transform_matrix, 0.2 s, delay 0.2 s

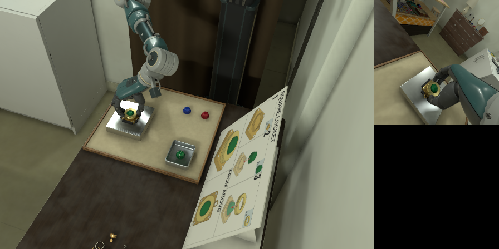R 544 -126 60, 1 0 -100, 47 -88 1, 36, tips 14 21 124, 24 72 126, 6 72 125, -10 43 56, -22 42 51. Base. Camera 1158 337 901, -59 -25 -77, -44 90 4
matrix: 0.880 0.474 0.013 0.544 0.475 -0.880 -0.001 -0.126 0.011 0.007 -1.000 0.060; gripper: 0.036; thumb: 0.014 0.021 0.124; index: 0.024 0.072 0.126; middle: 0.006 0.072 0.125; ring: -0.010 0.043 0.056; little: -0.022 0.042 0.051
base: 0.000 0.000 0.000

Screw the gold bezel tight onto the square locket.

matrix: 0.997 0.079 -0.005 0.542 0.079 -0.997 -0.013 -0.126 -0.006 0.013 -1.000 0.059; gripper: 0.021; thumb: 0.017 0.032 0.122; index: 0.023 0.066 0.125; middle: 0.006 0.068 0.124; ring: -0.010 0.044 0.056; little: -0.022 0.042 0.052
